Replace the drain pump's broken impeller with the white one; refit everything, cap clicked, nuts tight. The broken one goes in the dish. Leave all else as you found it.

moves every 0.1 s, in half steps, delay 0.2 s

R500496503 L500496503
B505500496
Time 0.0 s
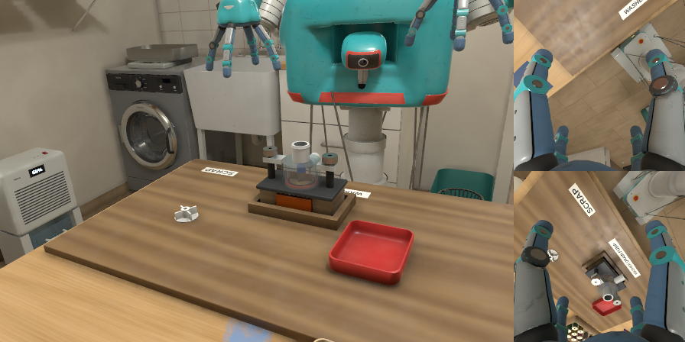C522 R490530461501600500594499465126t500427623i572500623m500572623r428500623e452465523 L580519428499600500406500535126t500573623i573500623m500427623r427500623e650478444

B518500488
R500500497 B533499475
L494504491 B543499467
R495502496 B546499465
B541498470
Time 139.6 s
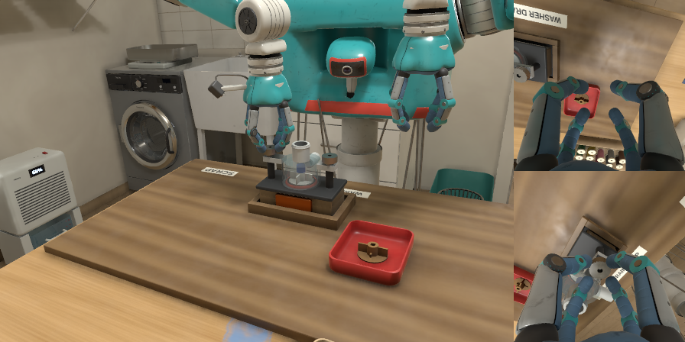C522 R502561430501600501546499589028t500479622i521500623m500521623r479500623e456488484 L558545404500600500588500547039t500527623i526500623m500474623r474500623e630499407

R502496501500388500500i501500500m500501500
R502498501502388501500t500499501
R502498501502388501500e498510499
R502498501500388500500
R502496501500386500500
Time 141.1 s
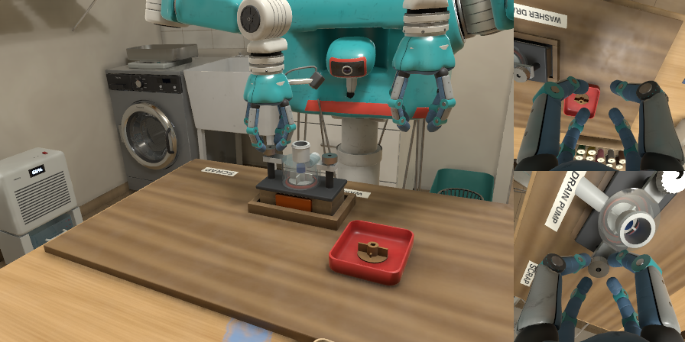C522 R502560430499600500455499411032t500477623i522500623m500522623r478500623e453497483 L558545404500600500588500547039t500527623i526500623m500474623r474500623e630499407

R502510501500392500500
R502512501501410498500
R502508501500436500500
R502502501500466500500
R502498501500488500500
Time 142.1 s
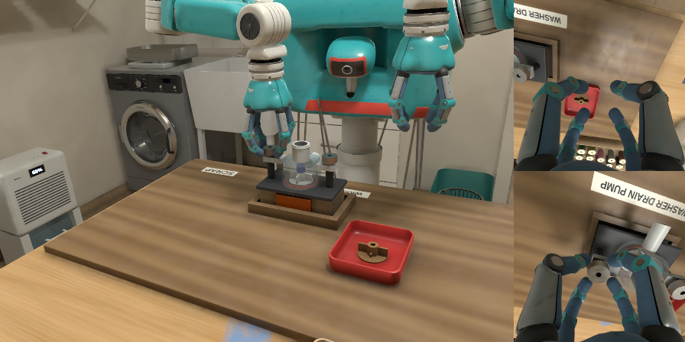C522 R502563430500600499554499416032t500477623i522500623m500522623r478500623e452502483 L558545404500600500588500547039t500527623i526500623m500474623r474500623e630499407

Rt500506500i495500500m500495500r505500500
R500498503500502500500t500501499i495500500r501500500
R500498503500506500500t500500499i497500500m500498500
R502498501500524500500t500508496i491500496m500491496r511500495
R500498503500548500500t500515493i484500491m500483491r520500490
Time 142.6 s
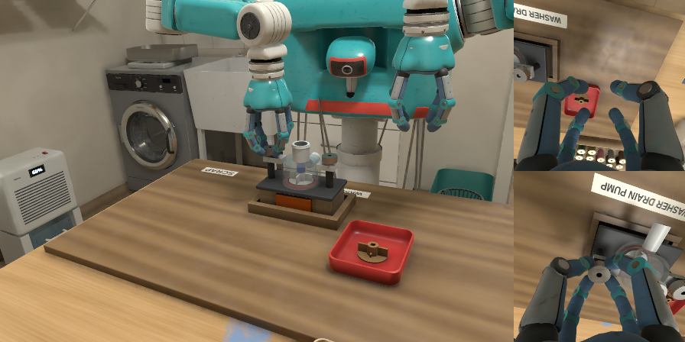C522 R502563430500600500552500415023t500482624i517500624m500518624r481500624e452501483 L558545404500600500588500547039t500527623i526500623m500474623r474500623e630499407

R500498503499578502500i483500491m500483491
R502496501497600500500i484500491
R502496501498610499500
R500496503498612499500e502486501
R500496503500612500500
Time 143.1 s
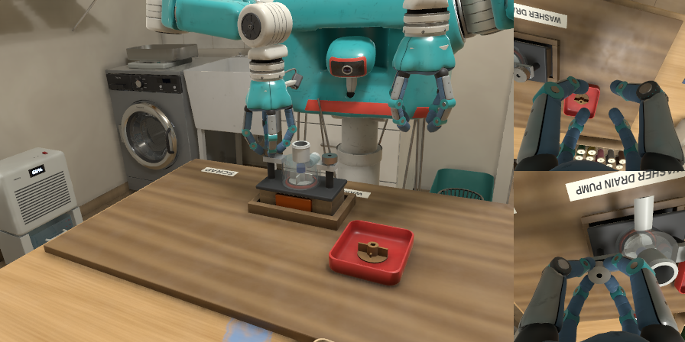C522 R502563430500600500490500401019t500484623i516500623m500517623r483500623e453501483 L558545404500600500588500547039t500527623i526500623m500474623r474500623e630499407

R500496503500612500500
R500496503497612500500t500514493i482500490m500481490r520500489
R500496503497612500500t500515492i480500488m500479488r522500487
R500496503498612499500t500517491i477500486m500477486r524500486
R500496503498612499500
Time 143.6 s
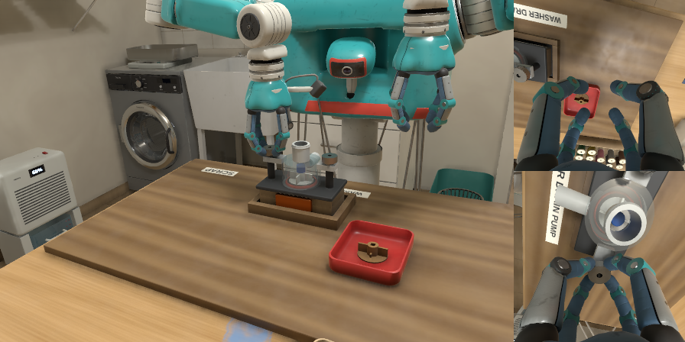C522 R502563430500600500409500459019t500484623i516500623m500517623r483500623e453498483 L558545404500600500588500547039t500527623i526500623m500474623r474500623e630499407

R500496503500612500500e506484499
R500496503500612500500
R500496503499612502500
R500496503497610500500
R500496503498610499500
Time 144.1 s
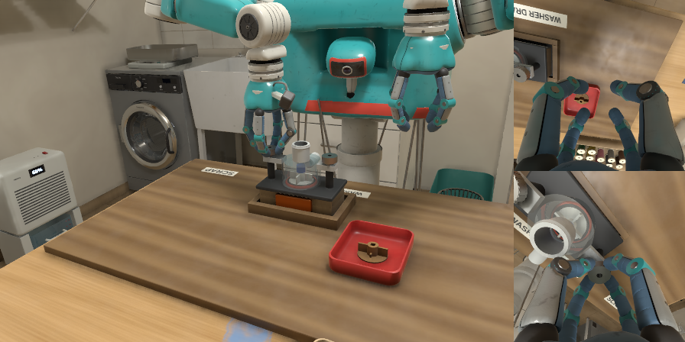C522 R502563430500600500420500559019t500484623i516500623m500516622r484500623e454494483 L558545404500600500588500547039t500527623i526500623m500474623r474500623e630499407

R502496504500612500500t500512494i484500491m500484491r517500491
R502496504500612500500t500513494i483500491m500483491r518500491e508482499
R502496504500612500500t500515493i481500489m500481489r520500489
R502496504498612499500t500516491i478500487m500479487r522500487
R500496503499612502500t500517491i477500486m500478487r524500486
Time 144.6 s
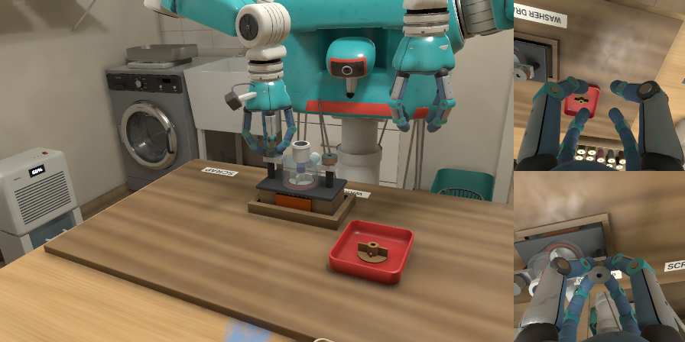C522 R502563430501600500511500599019t500484623i516500623m500516622r483500623e455491483 L558545404500600500588500547039t500527623i526500623m500474623r474500623e630499407

R502496501500612500500
R503496502500612500500
R502496501498612499500t500512494i484500491m500484492r517500491e513478500
R502496501498608499500
R502496501500590500500t500513493i483500490m500483491r518500490
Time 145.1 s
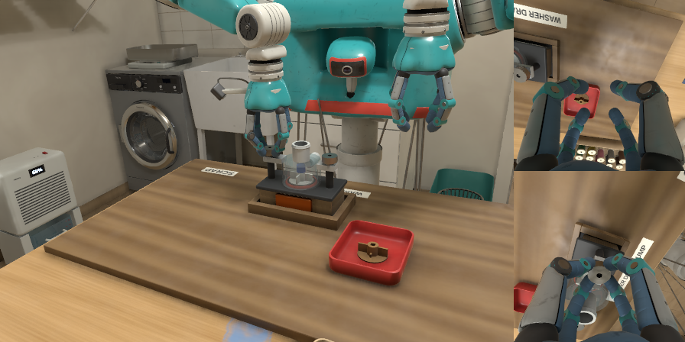C522 R502563430500600500592500540019t500484623i516500623m500516622r484500623e458486484 L558545404500600500588500547039t500527623i526500623m500474623r474500623e630499407

R502496501500564500500t500512494i484500491m500484491r517500491
R502496501500534500500
hold
hold
Rt500509496i488500494m500488494r513500494
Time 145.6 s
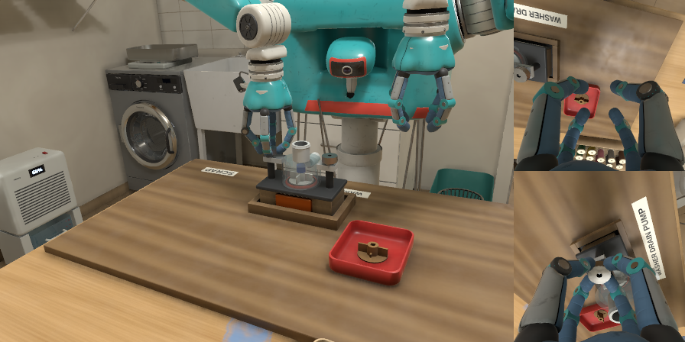C522 R502563430500600500598500481019t500484623i516500623m500517622r483500623e459483483 L558545404500600500588500547039t500527623i526500623m500474623r474500623e630499407

R502496501500496500500t500503499i496500498m500496498r505500498
R502492501500476500500t500499500i501500500m500501500r499500500
R502488501500452500500t500498500i502500500m500502500r498500500
R500484503500422500500t500497500i503500500m500503500r497500500
R500482503500400500500t500496500i504500500m500504500r496500500
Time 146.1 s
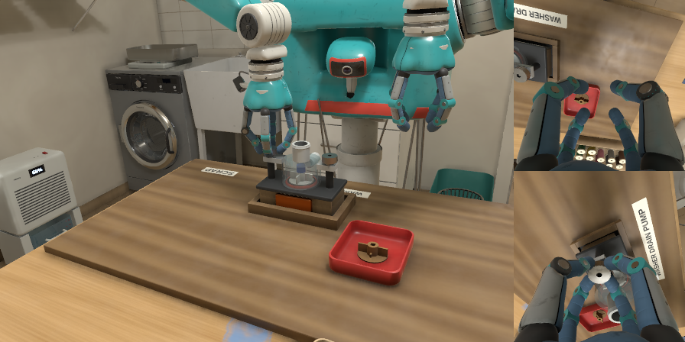C522 R502563430500600500600500493022t500482624i518500623m500518623r482500623e459484484 L558545404500600500588500547039t500527623i526500623m500474623r474500623e630499407

R500488503500390500500t500496499m500504500r496500500
R500494503502386501500
R502498501502388501500
R502498501500388500500i501500500
R500498503500388500500
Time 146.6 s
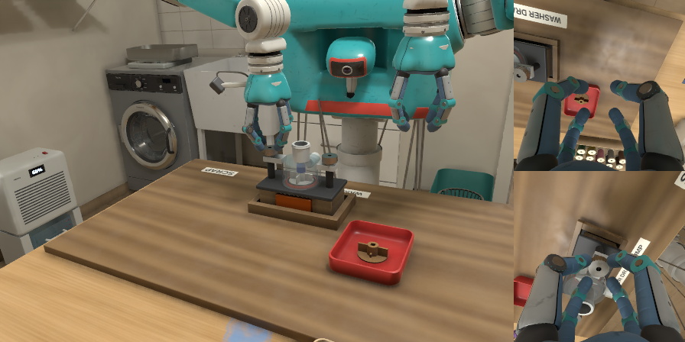C522 R502560430500600500571500571031t500478623i522500623m500522623r478500623e456487484 L558545404500600500588500547039t500527623i526500623m500474623r474500623e630499407

R499498502500386500500
R502496501500388500500e500508497
R502496501500388500500
R502496501502388501500
R499498502502388501500
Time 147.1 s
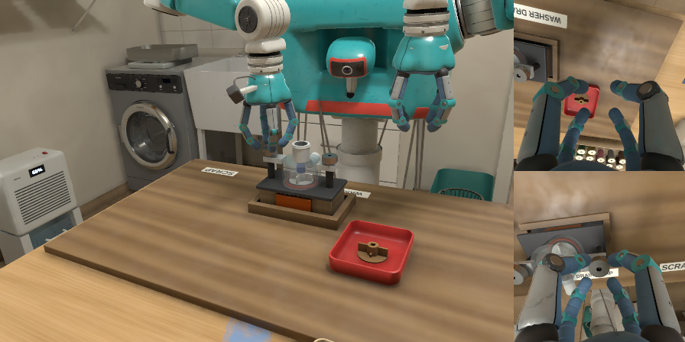C522 R502560430501600500473500596032t500477623i522500623m500523623r477500623e454491484 L558545404500600500588500547039t500527623i526500623m500474623r474500623e630499407

R500498500500388500500
R500498503500388500500
R502498504500388500500
R502496501500388500500
R502498501502388501500
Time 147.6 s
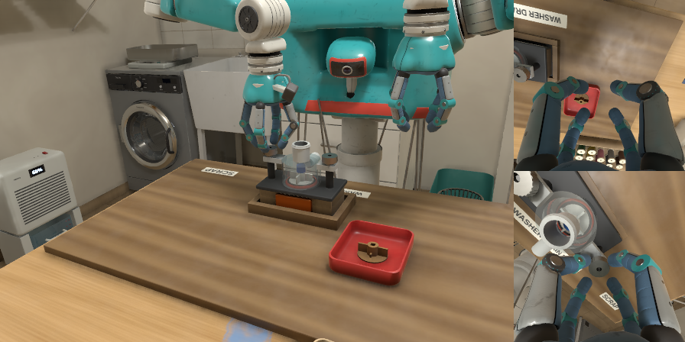C522 R502560430500600500403500525032t500477623i522500623m500523623r477500623e453495484 L558545404500600500588500547039t500527623i526500623m500474623r474500623e630499407

R502498501502386501500
R500498503502388501500
R500496503500388500500
R502496501500388500500
R500498500502388501500e501506498
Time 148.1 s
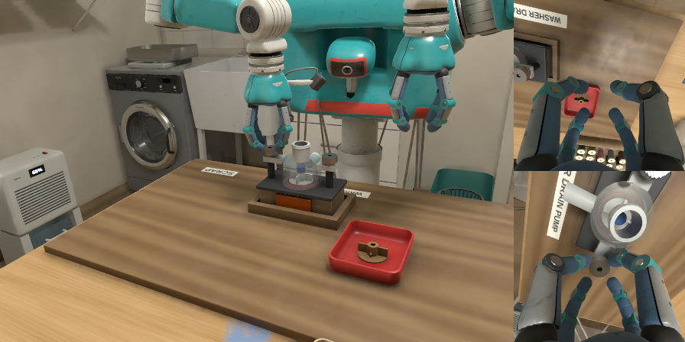C522 R502560430500600500439500421032t500477623i522500623m500523623r477500623e453499483 L558545404500600500588500547039t500527623i526500623m500474623r474500623e630499407

R502506501502388501500
R500512503502390501500
R500510503500412500500
R502506501500436500500
R502502501500464500500
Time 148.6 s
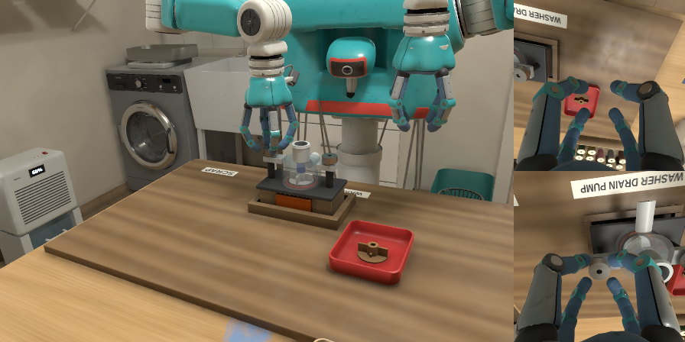C522 R502562430499600500536500407032t500477623i522500623m500523623r477500623e452502483 L558545404500600500588500547039t500527623i526500623m500474623r474500623e630499407

hold
hold
R499498502t500503500i496500500m500497500r505500500
Rt500504500i495500500m500496500r506500500
R500498503500502500500i495500500
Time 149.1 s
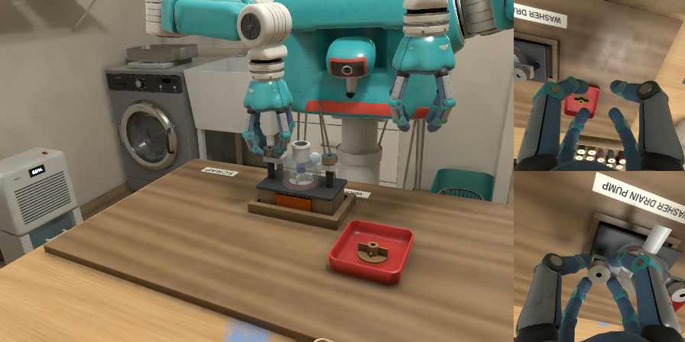C522 R502563430500600500556500417032t500477623i522500623m500523623r477500623e452503483 L558545404500600500588500547039t500527623i526500623m500474623r474500623e630499407

Rt500504501i495500500m500496501r506500500
Rt500504501i495500500m500496501r504500500
R502498501500506500500t500505500i499500499m500495500r501500499
R502498501500524500500t500504498i494500497m500495497r508500496
R502498501500548500500t500510494i484500492m500486492r517500491
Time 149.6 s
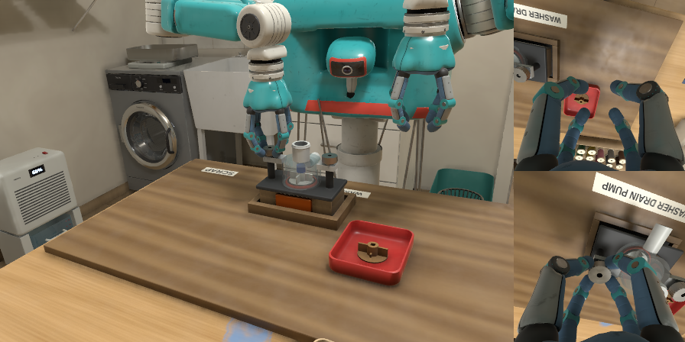C522 R502563430500600500555500416023t500482624i518500624m500519624r482500624e452503483 L558545404500600500588500547039t500527623i526500623m500474623r474500623e630499407

R502498501500578500500t500515490i476500486m500478486r525500485
R502498501498600499500t500517490i475500485m500476485r526500484e503486500
R502496501498610499500t500516491m500477487r525500485
R502496501498614499500t500510495i483500491m500484492r518500491
R500496500498614499500
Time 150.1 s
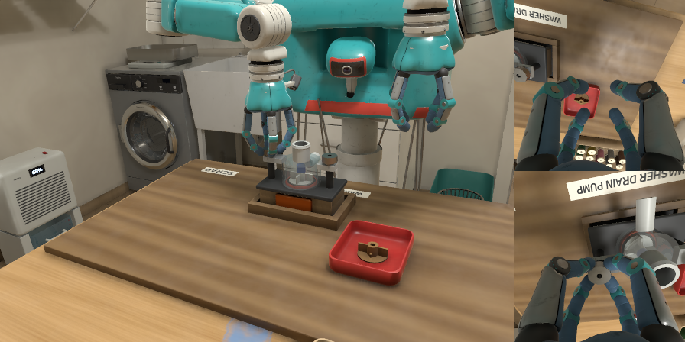C522 R502563430500600500503500400019t500484622i516500623m500516622r484500623e453502483 L558545404500600500588500547039t500527623i526500623m500474623r474500623e630499407

R499496502498612499500
R500496503500612500500
R502496501500614500500
R502496501499614502500t500513493i480500489m500482490r521500489
R500496503497612500500t500511494i483500491m500484492r519500490
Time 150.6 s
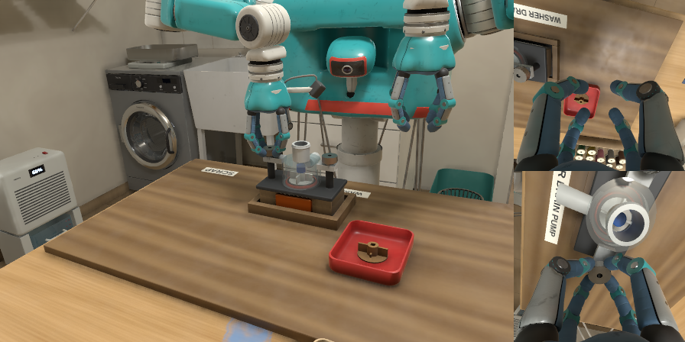C522 R502563430501600501409501458019t500484623i516500623m500517622r484500623e453499483 L558545404500600500588500547039t500527623i526500623m500474623r474500623e630499407

R500496503497612500500e500486503
R499496502498614499500r518500491
R499496502500614500500
R500496503500612500500
R500496503497612500500t500512494i482500490m500483491r520500490
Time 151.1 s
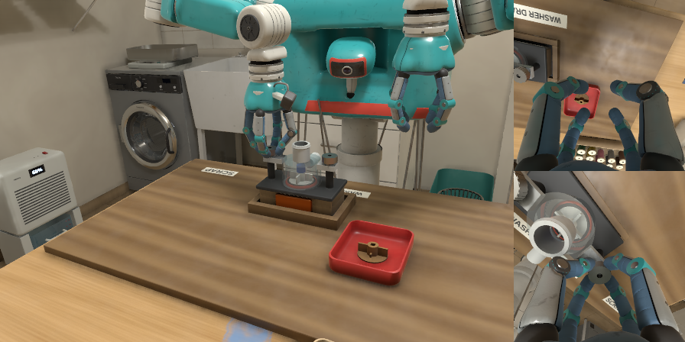C522 R502563430501600500419501558019t500484622i516500623m500517622r484500623e453497483 L558545404500600500588500547039t500527623i526500623m500474623r474500623e630499407

R500496503497612500500t500511495i483500491m500484492r518500491e504482501
R500496503500614500500
R500496503500614500500
R500496503500612500500t500512493i482500490m500483491r520500489
R500496503499612502500t500511494i483500491m500484492r519500490
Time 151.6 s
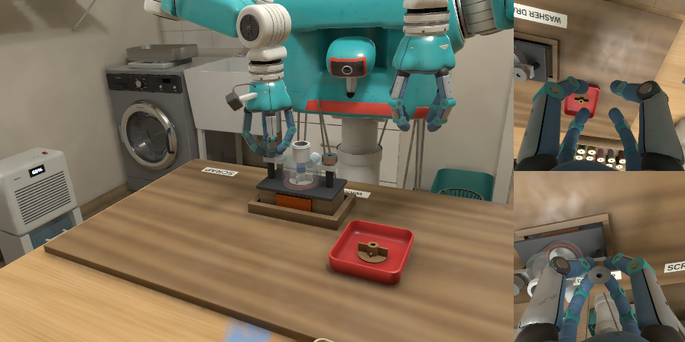C522 R502563430500600500511500599019t500484623i516500623m500517622r484500623e455493483 L558545404500600500588500547039t500527623i526500623m500474623r474500623e630499407

R502496501499614502500t500512493i482500490m500483491e510480500
R500496503498614499500t500513493i481500489m500482490r521500488
R500496503498612499500
R502496501500608500500t500511494i483500491m500484492r519500490
R502496501500590500500
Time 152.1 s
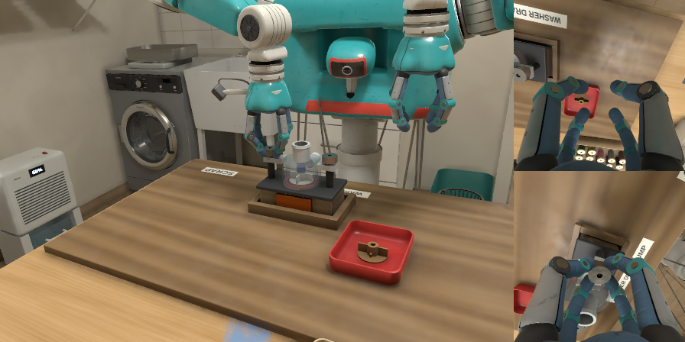C522 R502564430500600500592500540019t500484622i516500623m500517622r484500623e456489483 L558545404500600500588500547039t500527623i526500623m500474623r474500623e630499407

R502496501500564500500
R500496503500534500500
hold
hold
Rt500508496i487500494m500488494r514500493
